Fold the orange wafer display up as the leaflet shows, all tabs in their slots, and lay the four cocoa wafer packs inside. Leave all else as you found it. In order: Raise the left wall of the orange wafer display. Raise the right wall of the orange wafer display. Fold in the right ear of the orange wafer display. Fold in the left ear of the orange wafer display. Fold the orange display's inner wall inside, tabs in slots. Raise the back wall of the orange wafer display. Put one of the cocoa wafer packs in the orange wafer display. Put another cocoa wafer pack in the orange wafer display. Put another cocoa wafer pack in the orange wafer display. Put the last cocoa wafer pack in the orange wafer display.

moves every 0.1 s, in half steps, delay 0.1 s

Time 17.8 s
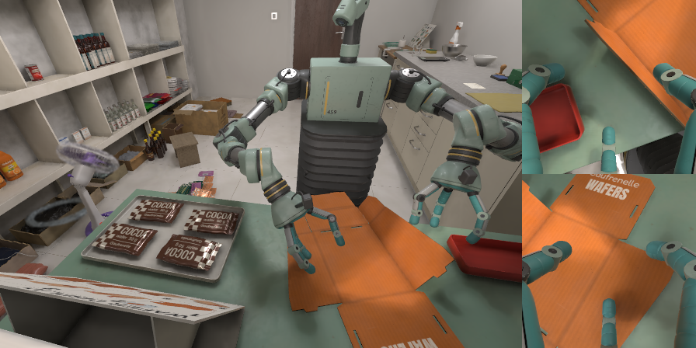C534 R530614334552564444416548476090t500447646i546526647m453527646e474593432 L604609349474585455403475508106t500561647i553469647m447469647e678582405

R437508482496500519500e499488496 L465460513527478462500t500501500i501499500m499499500e400376451
R448514487498500516500e501488496 L451462511527478462500t500507500i506497500m494496500e381384454
R460520491500500512500 L445466508527476462500t500501500i501499500m499499500e366400464
R477516497499500508500 L442474506527476460500t500507500i506496500m493497500e351414472
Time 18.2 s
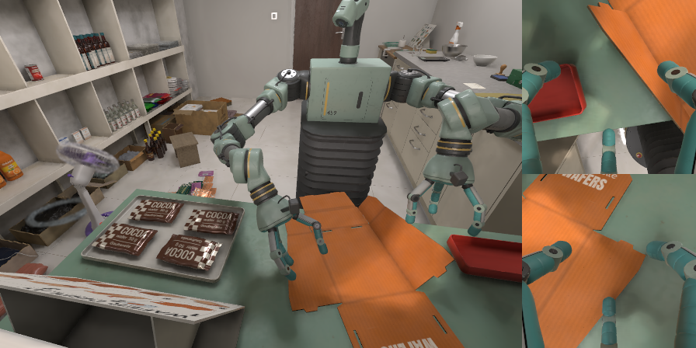C534 R520616331546568443411539476089t500447646i546526647m454527647e473590431 L601604351497594467400495493116t500566647i557467647m443467647e666563398

L440480504525478462500e346422483
L454484504520484471500e376438493
hold
L490492503
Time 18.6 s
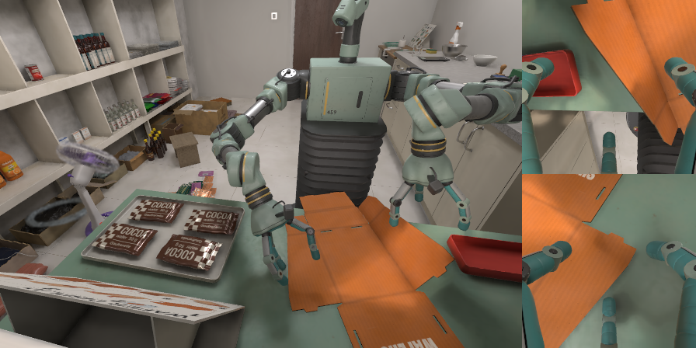C534 R516618330543570443410536476089t500447646i546526647m454527647e473590432 L592601352522596483403519482129t500573647i563464647m437464647e641548394

L500496502500498498500
hold
hold
hold
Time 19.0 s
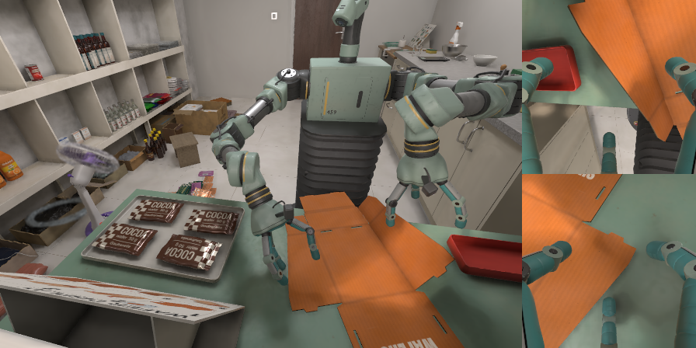C534 R517618330543570443410536476089t500447646i546526647m454527647e473590432 L592601352524596484404520481130t500573647i563463647m437464647e640548394

L501544504
R503498504 L499590504
R501502504 L499630506
R499508504500502500500 L497634505
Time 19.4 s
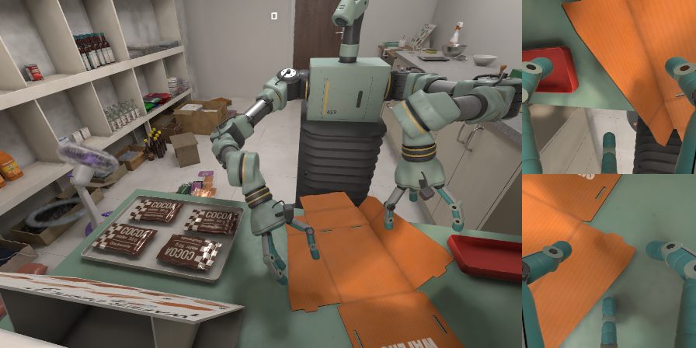C534 R516618331543570443410536476089t500447646i546526647m454527647e473590432 L591606352524596484404521481130t500573647i563463647m437464647e640551393

R497512506 L499608504e497584494
R497512508 L499578504500502502500
R501508508 L500546500502508500500
R507502505 L503528495504514499500
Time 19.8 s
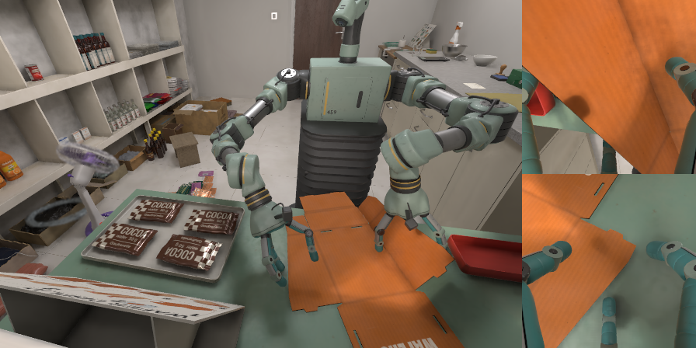C534 R516621331543570442410536477089t500447646i546526647m454527647e472591433 L590625352523596484404520481129t500573647i563463647m437464647e641565392

R519500504 L505522489508522497500
R527500502 L506520483509530495500
R527502502 L505518479511536492500t500502500
R521500503 L505516479513538490500
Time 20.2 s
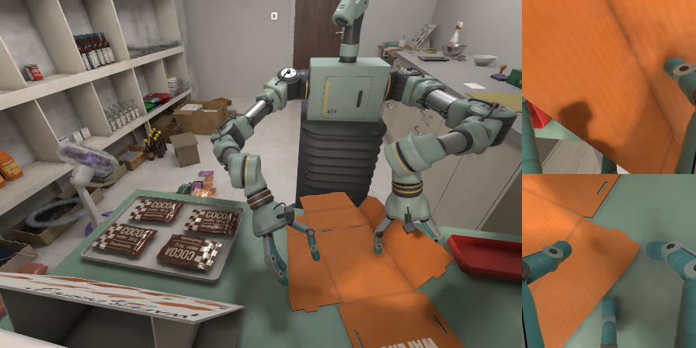C534 R518621332543569442410536476090t500447646i546526647m454527647e473592432 L590626350519597484402518493128t500571647i563463647m437464647e641566392

R510498503501500494500 L503516479513538488500t500503500
R504498501502500484500m499497500 L501516480513538488500
R498496498503500475500 L499516480513540488500
R494496499504500469500 L497516480512540486500
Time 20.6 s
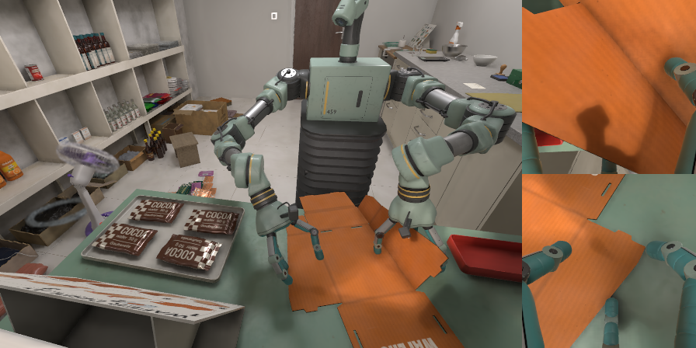C534 R519621332545568443411539477091t500447646i546526647m455531646e473593433 L590626346517598486403519513129t500572646i563463647m437464647e640564392

R494494499504500467500m499494500 L496516482510540486500t500503500i501501499
R494494499504500467500m500493501 L496516484510538486500
R496492499504500469500m499492501 L499518490507528489500
R498488500504500471500m500491501 L499518496505520489500i501500500
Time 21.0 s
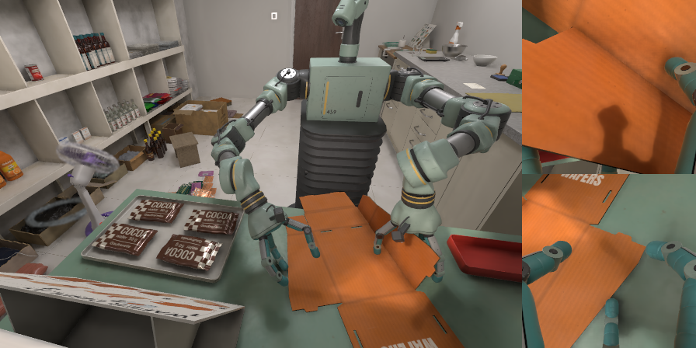C534 R517620332554563444417552478091t500447646i546526647m454531646e473594433 L589626343516598488407519531129t500573647i563464646m437464647e637563392

R500486500503500475500
R502480502503500477500m500489500
R506478501501500480500
R508476501502500482500m500488500
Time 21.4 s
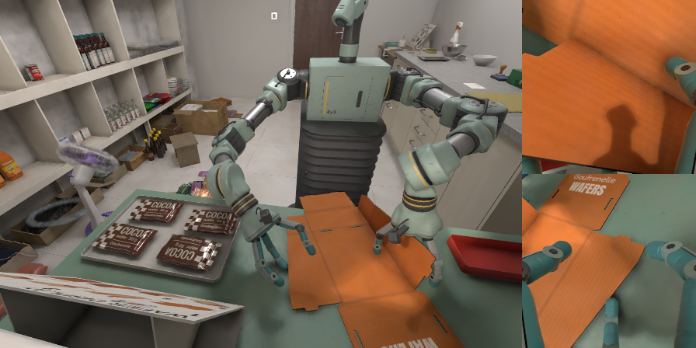C534 R516618332562556445424562479091t500447646i546526647m454531647e473595433 L589626341516598489410519539130t500573647i564464646m437464647e635563392

R510474501502500482500m499488500
R512472500502500484500m499487500 Lt500503500i499500500
R516470502502500486500m498487500
R520466501502500488500m497487500 Li499500501
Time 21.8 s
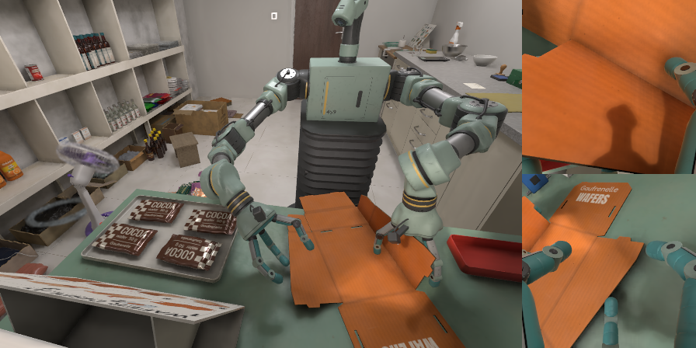C534 R515615332566552446430568479089t500447646i546526647m456529646e473595433 L589626341516598489410519539130t500572647i564464646m437464647e635563392

R523466503503500490500
R523466503501500490500 Lt500504500
R519476504
R514486502m496495500
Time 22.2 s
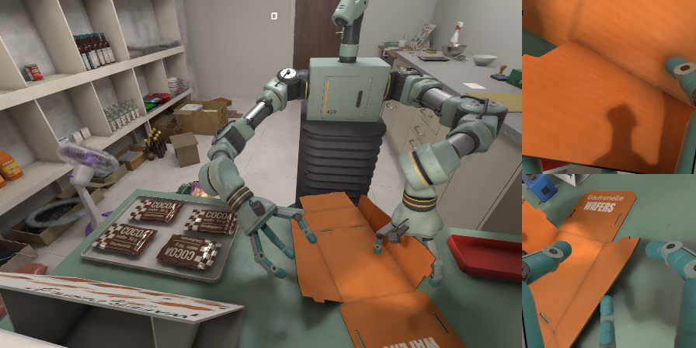C534 R517610332568549446433571480087t500447646i546526647m456522646e473594433 L589626341516598489410519539129t500572647i563464647m437464647e635563392

Rm495497500
Rm494498501
Rm494499501 Li500500499
Rm494500501
R502510500501500506500m494501500 Lt500504499
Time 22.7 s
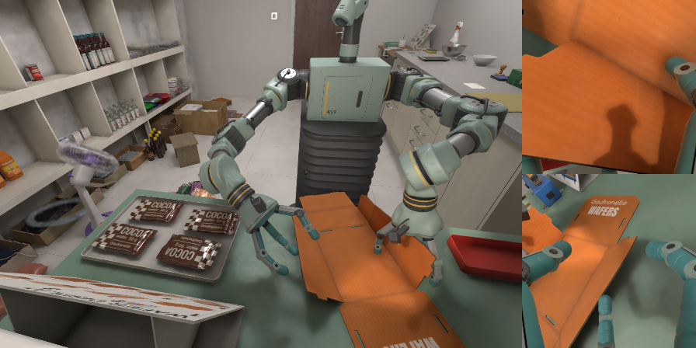C534 R518608332569548446434572480087t500447646i546526647m455520647e473594433 L589626341516598489410519539129t500573647i563464647m437464647e635563392

R489530495497498521500m494501500 Li501499500
R485550494495498535500m494502500
R487564494494498543500m495503500
R498558498495500537500
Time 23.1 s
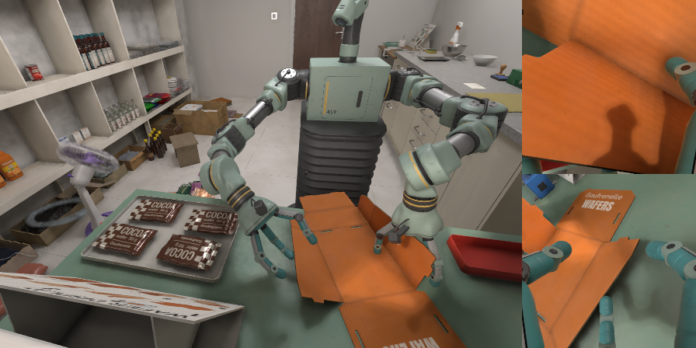C534 R516612331566553446429567478089t500447646i546526647m453523647e473593432 L589626341516598489410519539130t500573647i564463646m437464647e635563392

R506538501497500525500m499503500
R517516506m503502500
R529504506m504502500
R537490507501500494500 Lt500503500
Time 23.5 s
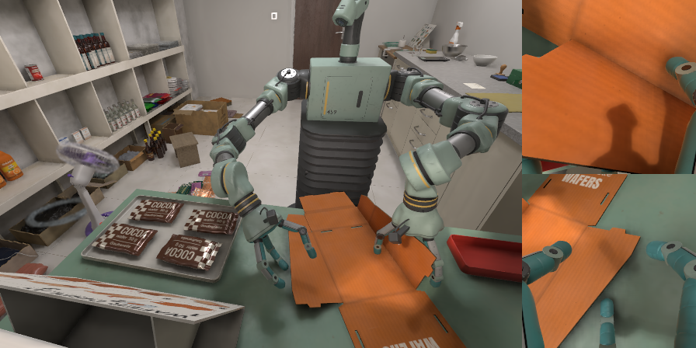C534 R516620331556562445419554477091t500447646i546526647m451526647e473593433 L589626341516598489410519539131t500573646i564463647m437464647e635563392

R533474506503500479500m502500500 Li499501500
R527454504505500465500
R521438505506500457500
R531430506506500457500
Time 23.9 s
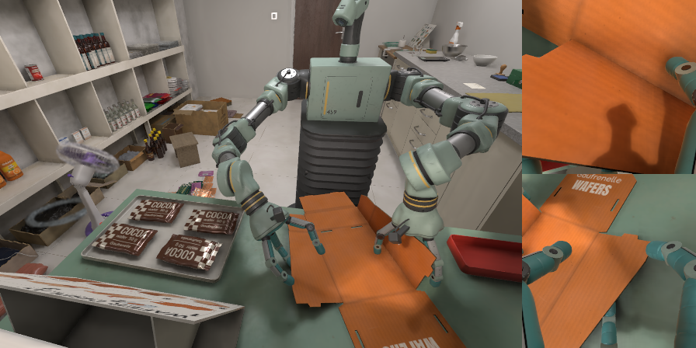C534 R521617332561558446423560478090t500447646i546526647m453527647e474594432 L589626341516598489410519539130t500573647i563463647m437464647e635563392

R546428510505500463500e517510492 Lt500503500
R568436511504500473500
R587448514502500484500m501496499
R599470517m501495499
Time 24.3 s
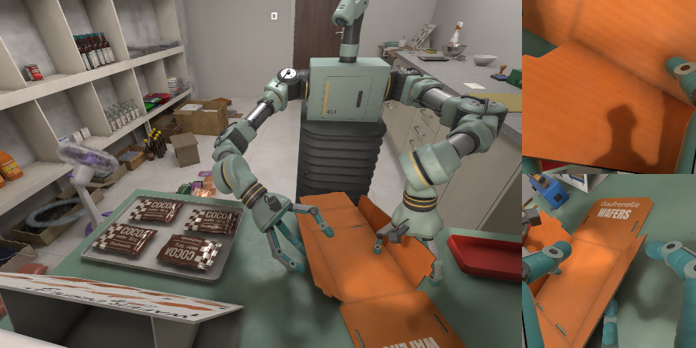C534 R527606333572546447437575480091t500447646i546526647m454530647e475596432 L589626341516598489410519539129t500573647i563464647m437464647e635563392

R605492518m501494499 Li501500500
R595512517m501494500
R579520514
R554520509m500496501
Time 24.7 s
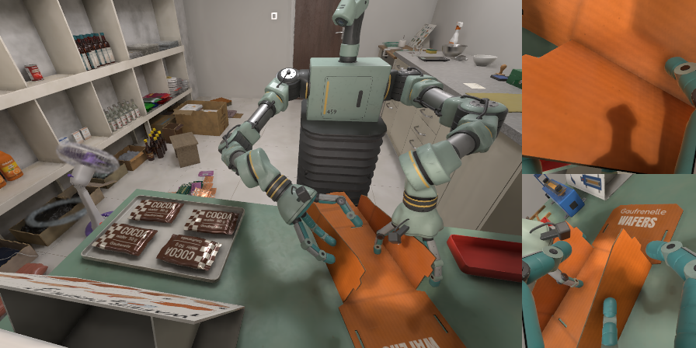C534 R542603335573544447440577480089t500447646i546526647m455527646e479598430 L589626341516598489410519539130t500573647i563464647m437464647e635563392

Rm499497501 Lt500503499
R500498500499500506500m498498501
R465478495498500516500
R438468492496500529500m497500500
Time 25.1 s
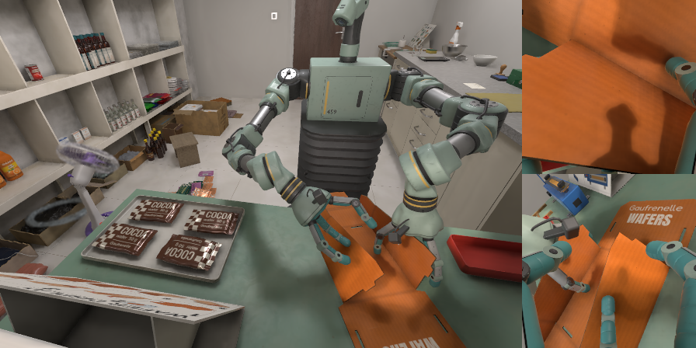C534 R549606336573544447439577480087t500447646i546526647m456524647e481601430 L589626341516598489410519539130t500573646i563464647m437464647e635563392

R424472490493500539500m497502500 Lt500503500
R421486495494500543500m497503500
R419500501492496544500m497503500
R418510521493492537500t500498500i502501500m497504500
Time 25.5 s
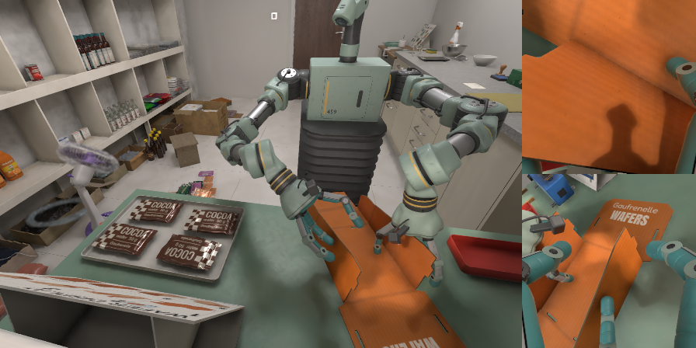C534 R538603335564554446427564478089t500447646i546526647m454524647e476591429 L589626341516598489410519539130t500573646i563464647m437464647e635563392

R420520553494486529500m499502500 Lt500502501
R435526588495480523500t500498500i502501500m499502500
R457534617496478519500e430522578
R484538631496476517500t500498500i502501500m499501500
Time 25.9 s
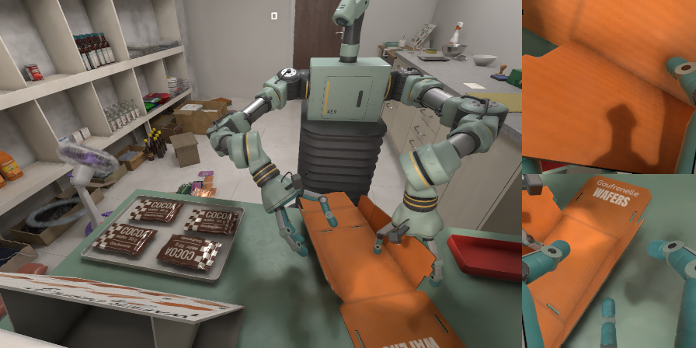C534 R524606343557564448418548469094t500445646i547527647m452527647e465588438 L589626341515598489410519539130t500573647i563464647m437464647e635563392

R503542639496476515500 Li499500500
R528546631496476515500t500497500i502501500m498501500
R557548621496476515500i502501500
R565542592498480512500 Lt500503499
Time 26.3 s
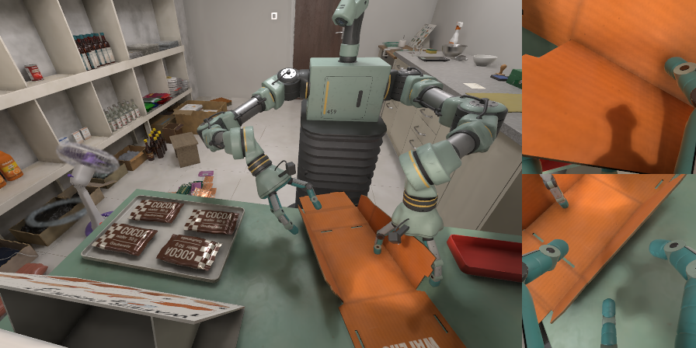C534 R523612361557567453418541459097t500443646i549528647m451528647e457591449 L589626341515598489410519539129t500573647i563464647m437464647e635563392

R550526558
R526512527
Li501500500
hold
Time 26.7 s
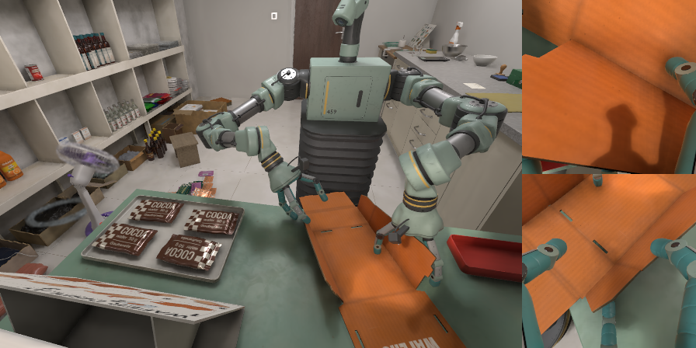C534 R531618373557569456420536452099t500442646i550529647m450529647e456594452 L589626341516598489410519539130t500573646i563464647m437464647e635563392

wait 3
R502498500
R504498497
hold
hold
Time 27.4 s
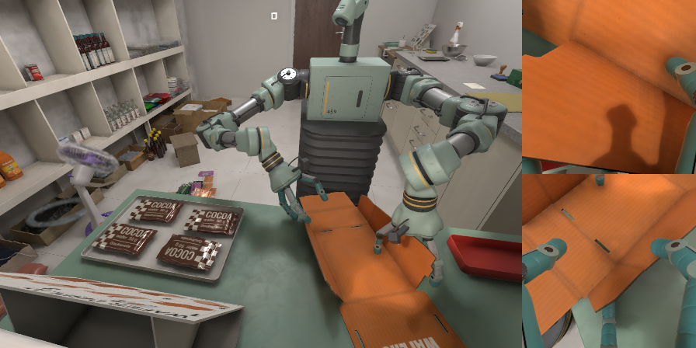C534 R532618373557570457420536452099t500442646i550529647m450529647e456594452 L589626341516598489410519539130t500573646i563463647m437464647e635563392

hold
hold
R523490505 L503516508
R542480508498502498500 L505516509499500490500
R560470508495504497500 Lt500503500
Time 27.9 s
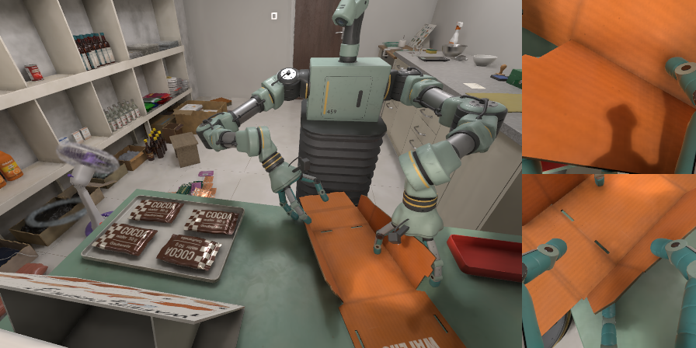C534 R532618373557570457420536452099t500442646i550529647m450529647e456594452 L589626341516598489410519539130t500573646i563463647m437464647e635563392

R561466502495508495500 Lt500503501
R559460492493508493500 L505516509
R554458479493510491500
R546456465493510491500m503498500
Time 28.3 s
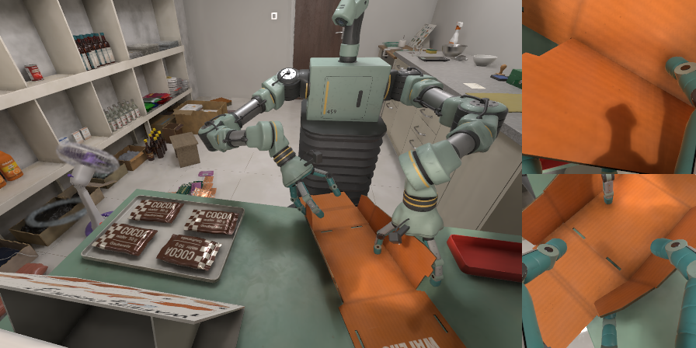C534 R542612373558567453419537454102t500442646i550529647m447531646e460594446 L589625341516598489409519538130t500573647i563463647m437464647e635563392

R536458455493510491500m504497500
R523464444493510491500m505497500
R509474436491510491500m506497500 Lt500502499i499500500
R495486434491510493500m506497500
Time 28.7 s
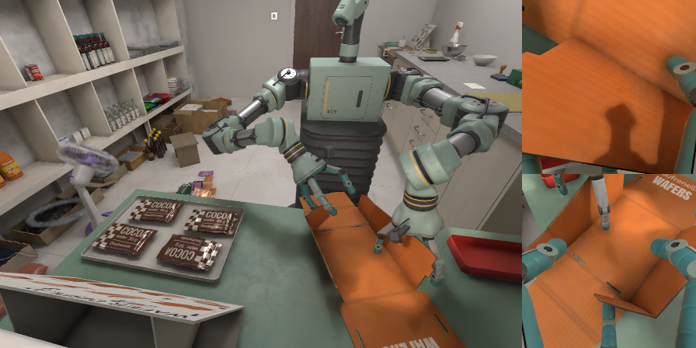C534 R547606366558562447419539457102t500442646i550529647m447530646e465594441 L589625341516598489409519538130t500574647i563463647m437464647e635563392

R485496435493508493500 Lt500501499
R485500452495506495500m505498501
R495502476
R523510523500500500500m503500501 Li501500500
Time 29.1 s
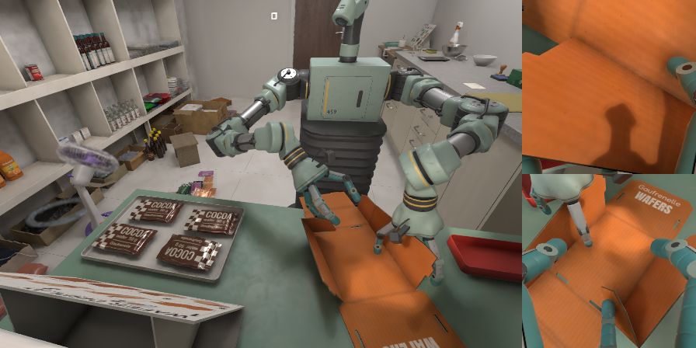C534 R545605356558558443419541459098t500442646i550529647m451527646e467595439 L589626341516598489409519537130t500574646i563463647m437464647e635563392

R551518566503498504500
R570526601505496507500m501502500 Lt500500501
R575526621505496507500m499502500
R570524632505496507500e507522505
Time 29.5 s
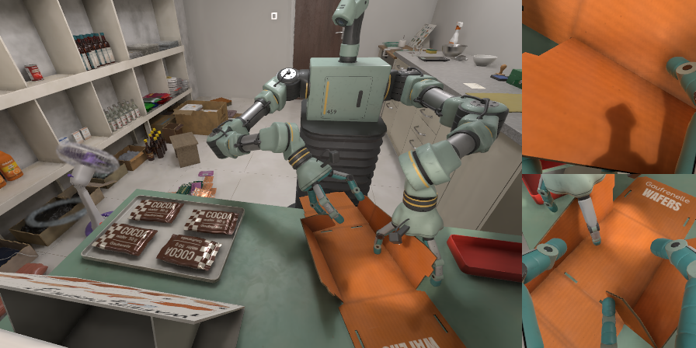C534 R551608363558559444418541459097t500442646i550529647m453527647e467597440 L589626341516598489409519537130t500574646i563463647m437464647e635563392

R569522634507496507500m497501500
R585518618507496507500
R607512590507496507500
R633510557507494507500 Lt500500501
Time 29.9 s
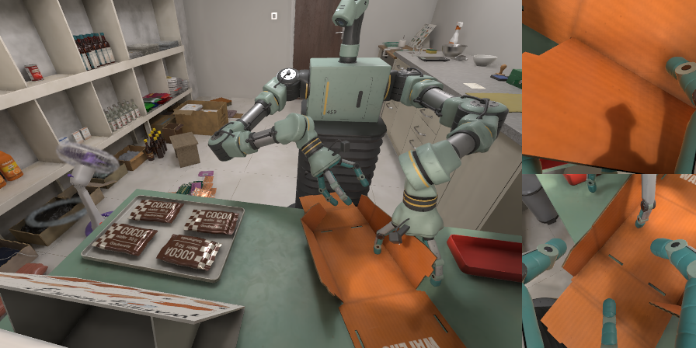C534 R562612384556563447418539459099t500442646i550529647m451529647e469600440 L589626341516598489409519537130t500573646i563463647m437464647e635563392

R641510525507494507500
R618512478507496507500
R583512440507496507500
R544508437 Lt500499500
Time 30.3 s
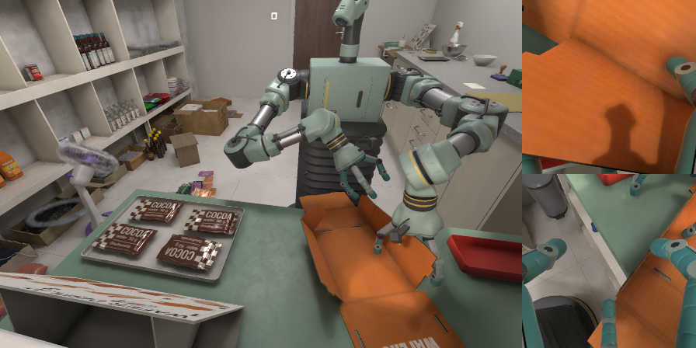C534 R584614389555568451417537458099t500442646i550529647m450529647e489599425 L589626341516598489409519537131t500574647i563463647m437464647e635563392

R519504459
hold
hold
Lt500499501
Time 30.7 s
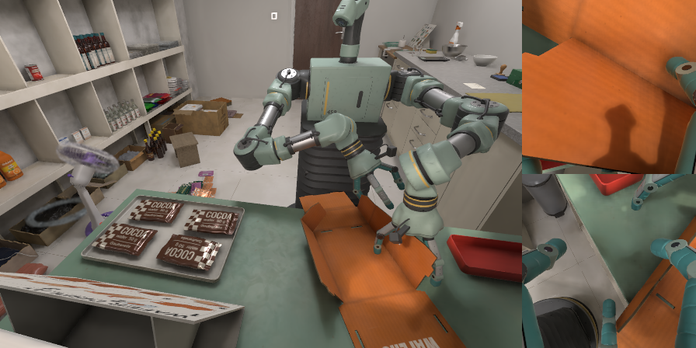C534 R588616382554570453417536458099t500442646i550529647m450529647e492598423 L589626341516598489409519537130t500574646i563463647m437464647e635563392

hold
R490498499
R467494496498500498500 Lt500498501
R444490491495500497500
R429486485493500493500
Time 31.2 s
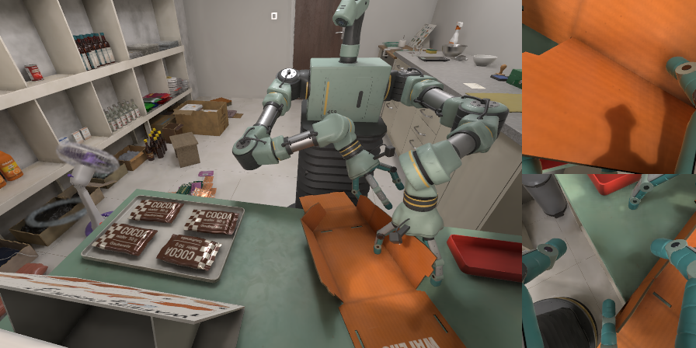C534 R586615382555569453417536457100t500442646i550529647m450528647e490598423 L589626341516598489409519537130t500574646i563463647m437464647e635563392

R428482477490500489500
R435478468488500487500
R446472459488500487500m500502499e460516536 Lt500498501
R457470449488500487500
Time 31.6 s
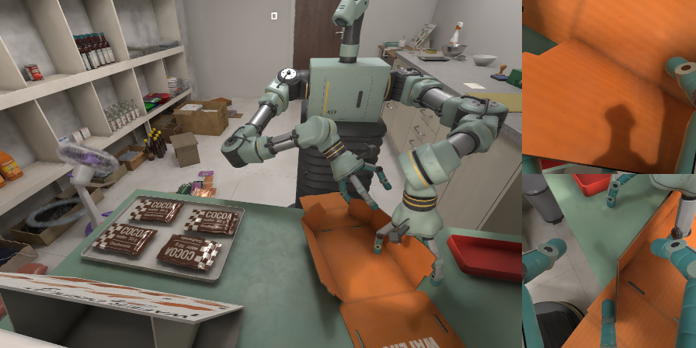C534 R575612378558563449419539456100t500442646i550529647m449528647e481600430 L589626342516598489409519537130t500573646i563463647m437464647e635563392

R472472443488500487500
R485476437488500487500m502502500
R502484437488500487500m503502500
R516490441488500487500 Lt500498501
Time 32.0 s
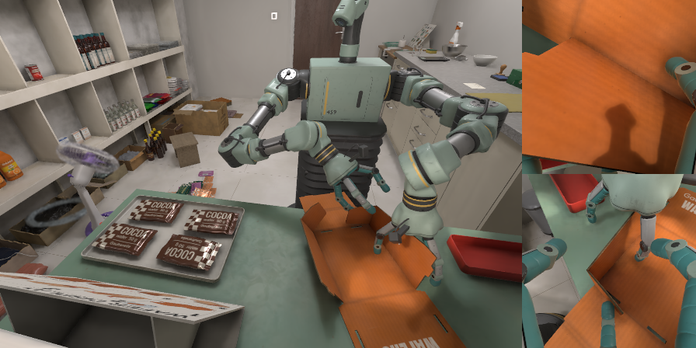C534 R570608369563556446422542453101t500442646i550529647m447529646e478602433 L589626342516598489409519537130t500573647i563463647m437464647e635563392

R520496455491500491500m504501500
Rm505500500
R489500508498498498500t500503500i496498500m505497501
R452506547500496502500t500507500i492495500m509494501
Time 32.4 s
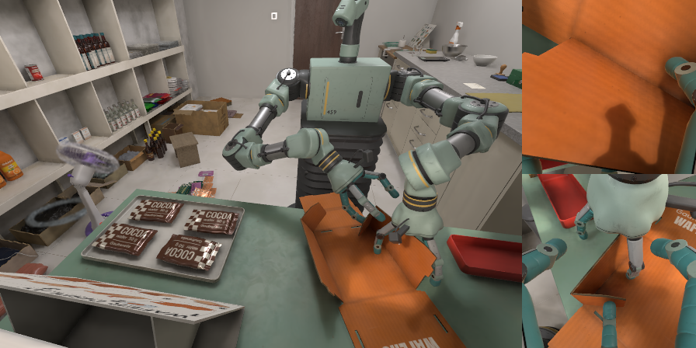C534 R573608362565551444424543451101t500442646i550529647m449531646e481604432 L589626342516598489409519537130t500573647i563463647m437464647e635563392

R423510583503494504500t500511500i487492499m513491500
R412514607505492505500t500499500i502501500m499500500
R416514621507492505500t500496500i505503500m496503500
R421516628507492505500m494504500 Li499500500
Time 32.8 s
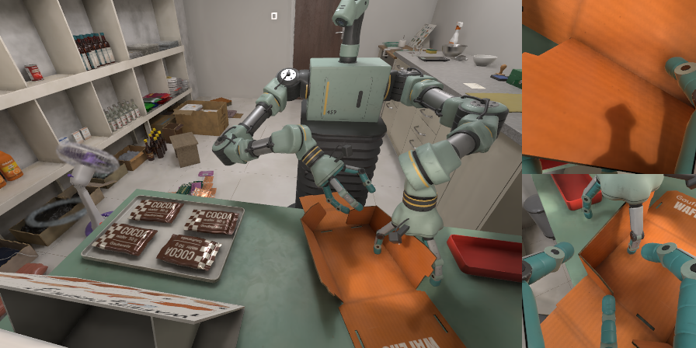C534 R560610376566553447425543449090t500446646i545526647m454526647e467604444 L589626342516598489409519537130t500573647i563463647m437464647e635563392

R425518631509492505500t500499500m499501500 L508518513497496492500
R425520631509492505500 L511518521495484493500
R425526627509492505500t500501500i499500500 L512518529491472493500
R424534623507492507500 L513516533489464493500i501500500
